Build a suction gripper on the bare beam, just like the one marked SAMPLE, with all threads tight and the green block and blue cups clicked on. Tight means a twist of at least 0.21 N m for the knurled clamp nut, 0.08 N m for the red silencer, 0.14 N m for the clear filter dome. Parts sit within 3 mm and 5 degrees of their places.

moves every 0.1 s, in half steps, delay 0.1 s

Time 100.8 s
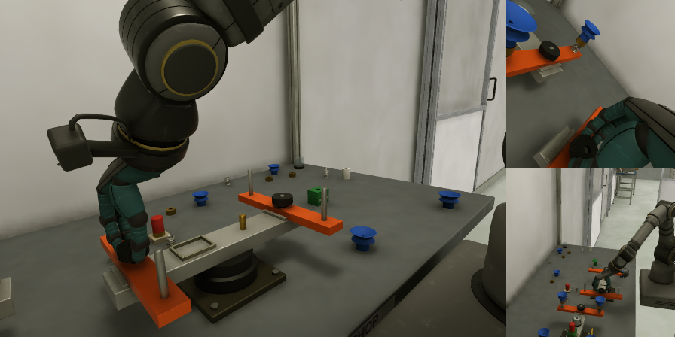C514 R464535323500600499440501580024t513521604i519557605m503558605e549451310

R501500506501644498500
R502500507501644498500
R503500505501644498500
R503500505501642498500
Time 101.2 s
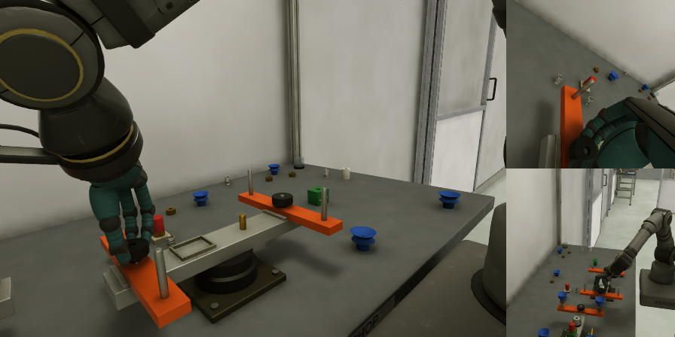C514 R464535323499600499516501599024t512520604i519557605m503558605e533460306

R502500504501624498500
R502500504501598498500
R503500502500562497500t502517495i499492498m500495498
R502500501498532499500
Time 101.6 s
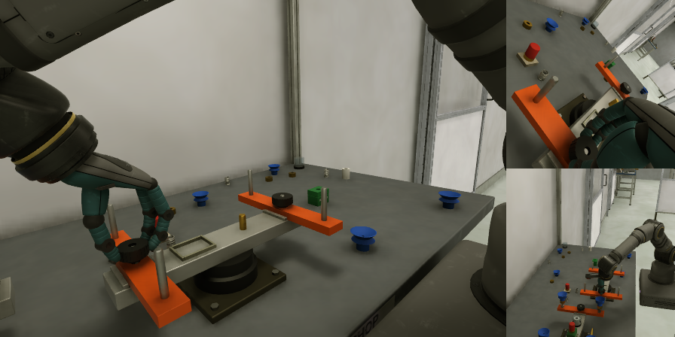C514 R464535324499600500574500567024t512521604i519556605m503558605e523470307

hold
R502500501500504500500
hold
hold
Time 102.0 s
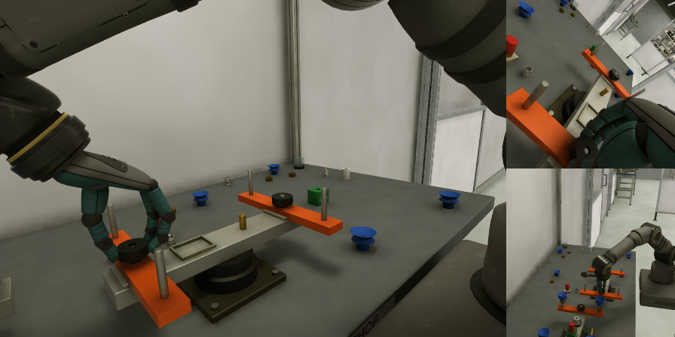C514 R464535323500600500580500560024t512521604i519557605m503558605e522471307

hold
Rt501510498i499494499m500497499
Rt500502500i500499500m500499500
Rt500499500i500501500m500501500
R500500503500492500500t500499500i500501500m500502500
R500500503500454500500t500498500i500502500m500502500
R500498503500410500500t500498500i500503500m500503500
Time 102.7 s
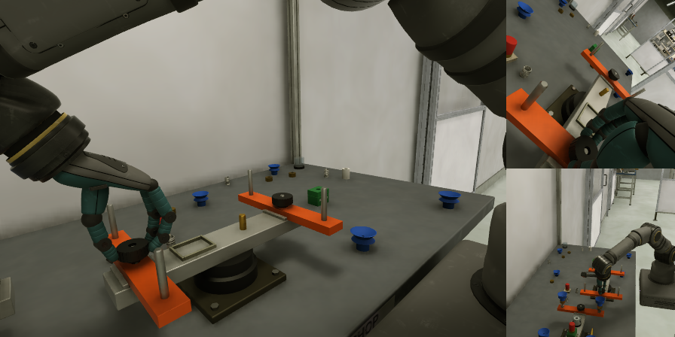C514 R464535324500600500579500561028t512519604i519559605m503560605e522471307

R501498498500374500500t500495500i500505500m500504500
R502496497500360500500t500495500
R501498498500354500500t500495500i499503500
R501498498500354500500t500498500m500501500
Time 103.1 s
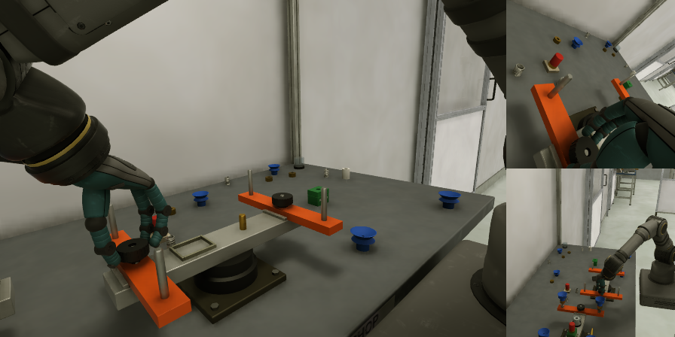C514 R464535324500600500525500597037t512514604i519563605m503564605e535459306

R501498498500354500500t501500500
R502498497499356502500t500501500
R504498498499360502500
R504498498497366500500
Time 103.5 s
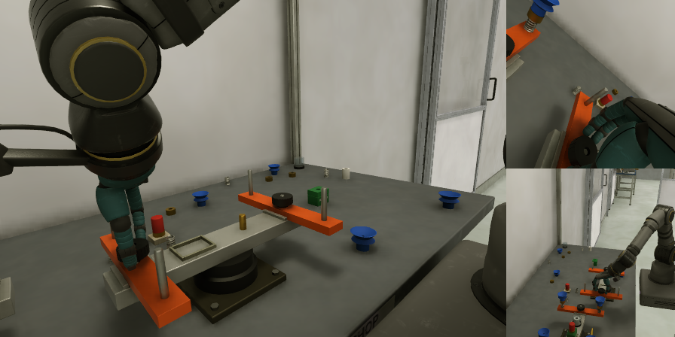C514 R464535323501600500447501585038t513513604i518564605m503564605e551450310

R504498501499384502500
R503498502499404502500
R500498503499422502500
R499496504499430502500
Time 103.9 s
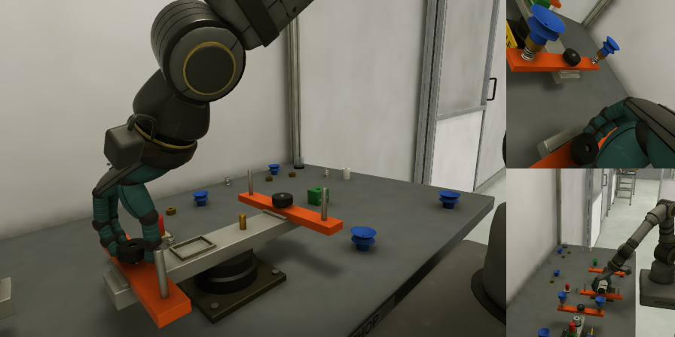C514 R465536322501600500407501536038t513514604i518564605m503564605e558448314

R499498504499430502500
R501498506499428502500
R500498503499424502500
R499498502499422502500
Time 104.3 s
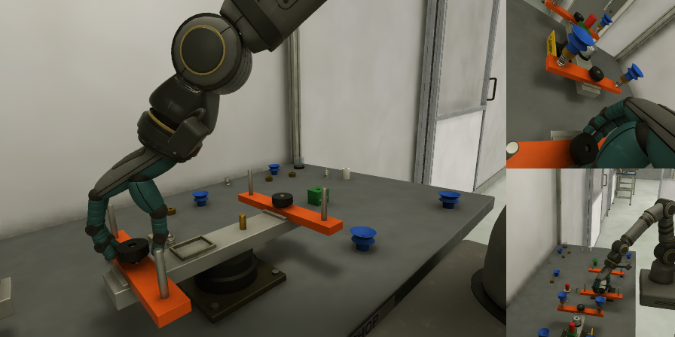C514 R465536323501600500400501498038t513514604i518564605m503564605e557448318

R499496502499406502500
R499498502499386502500e460528576
R500496503499366502500
R500496503498358503500
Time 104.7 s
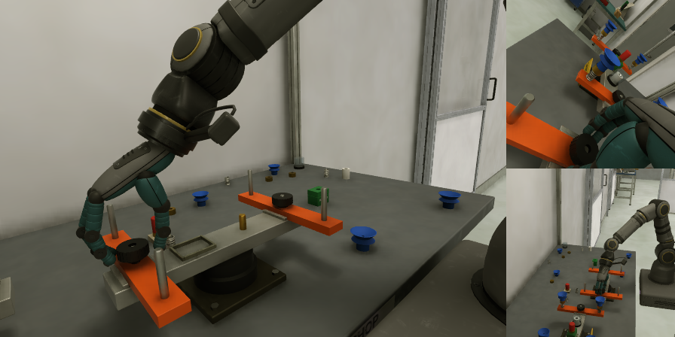C514 R465535323501600501415501447038t513514604i518564605m503564605e552452328

R503498505499354502500
R503500505498354499500
R502502507500372500500
R502502507501398498500
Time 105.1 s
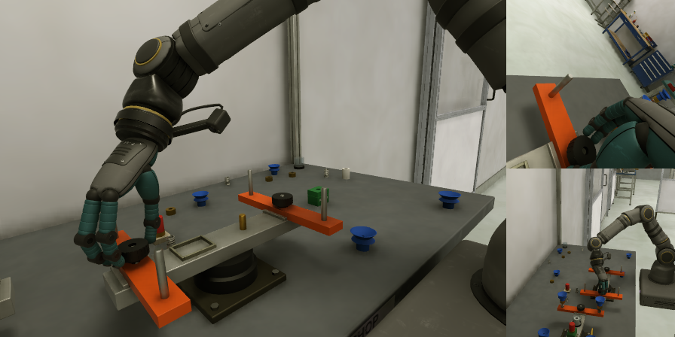C514 R465535323499600500480500402038t513514604i518564605m503564605e539463340

R503502505501434498500
hold
hold
R502500501500496500500
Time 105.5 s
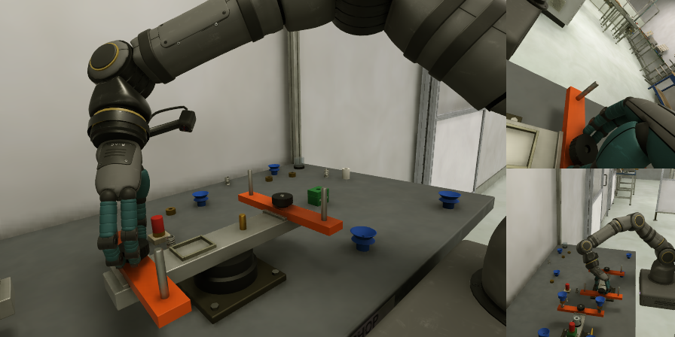C514 R465535323500600500518500402038t513514604i518564605m503564605e533469341

hold
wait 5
R501498498
hold
hold
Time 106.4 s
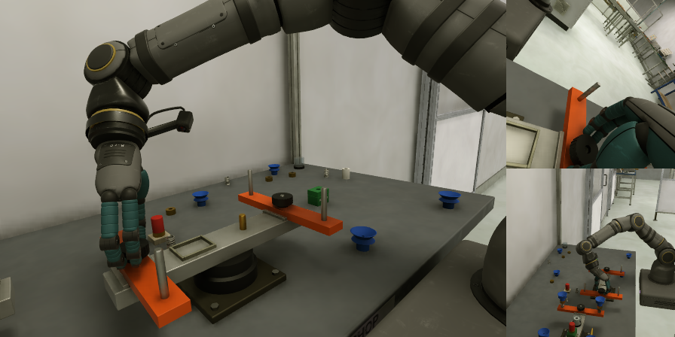C514 R465535323500600500519500402038t513514604i518564605m503564605e533469341

R502500501
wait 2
Rt500504500i500496500m500496500
Rt500505500i500495500m500495500
R502498501t500505500i500495500m500495500
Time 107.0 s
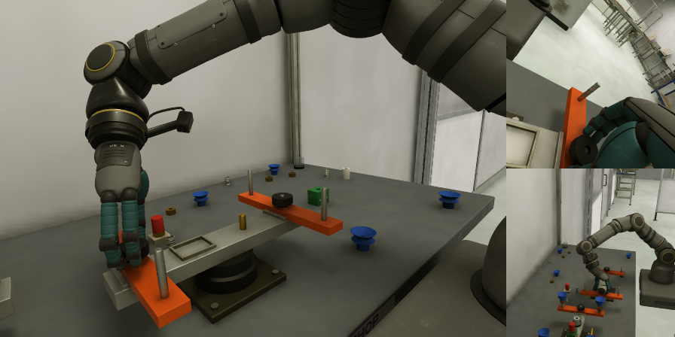C514 R465535323500600500519500402035t513515605i518562605m503563605e533469341

Rt500505500i500495500m500495500
Rt500504500i500496500m500496500
R502498501500502500500t500501500
R502498501500506500500t500505499i500496499
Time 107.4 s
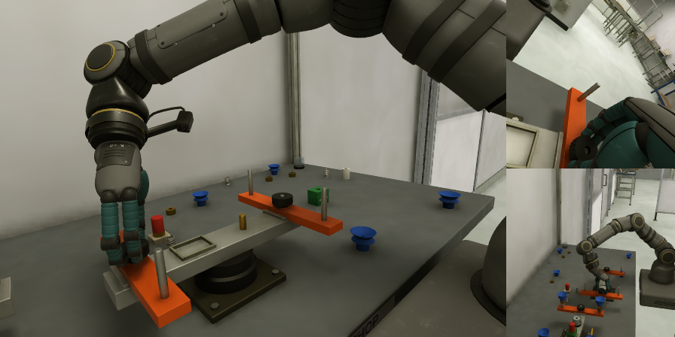C514 R465535323500600500518500402026t513519605i518558606m503558606e533469341

R502500501500516500500t501512497i500493498m501497498
R502500501500552500500t501517495i500490497m501495498
R500498500500592500500
R501498498500626500500t502516496i499490497m500493498
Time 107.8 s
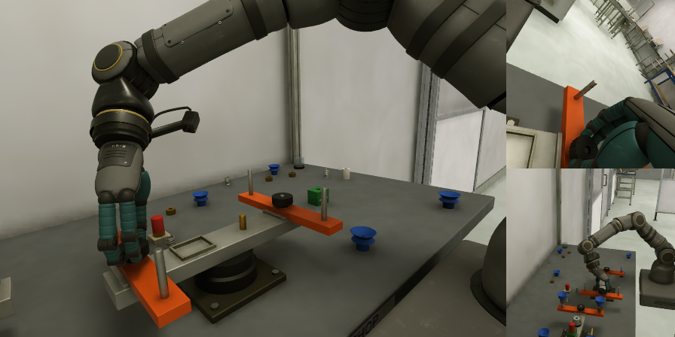C514 R465535323500600501496501400023t513521604i518556605m504558605e537465341

R500498500500640500500
R500498500500644500500
R499498502500642500500m500494498
R500498503500634500500
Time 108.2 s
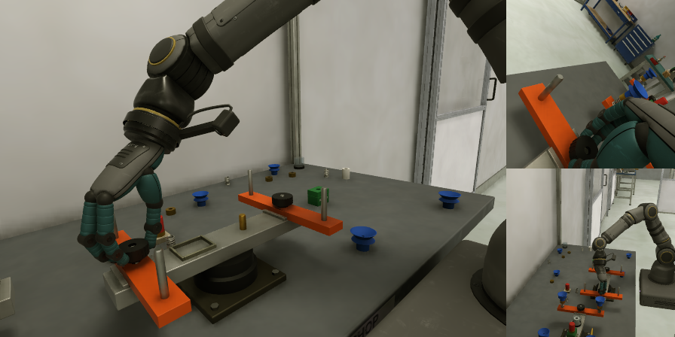C514 R465535322501600500426501432023t513521604i518556605m503557605e551453331

R500500503500626500500
R500500503502612501500
R500500503502596501500
R500500503502582501500e511492447
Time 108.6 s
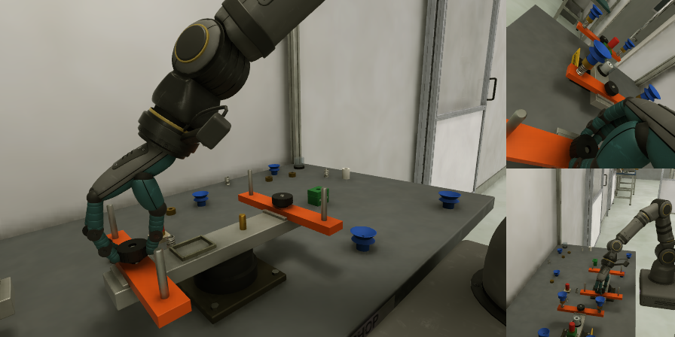C514 R465535322501600500400501492023t513522604i518557605m503558605e557449319

R500500503499574502500
R500500503500574500500
R500500503500582500500e487502462
R499498504503588500500
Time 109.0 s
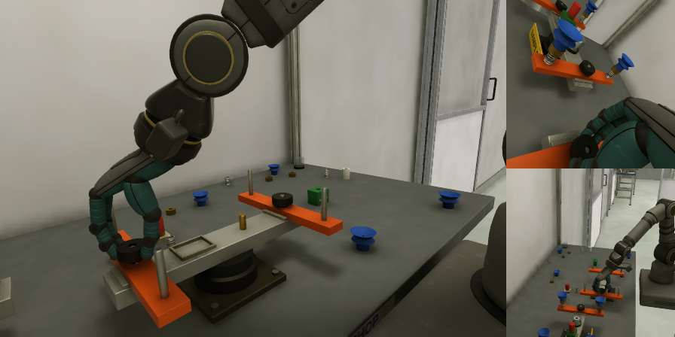C514 R465535322501600498406501534023t513522604i518557605m503558605e558448313

R499498504506600499500
R499498507506616499500
R499500507506630499500
R499500507504640498500e415542440
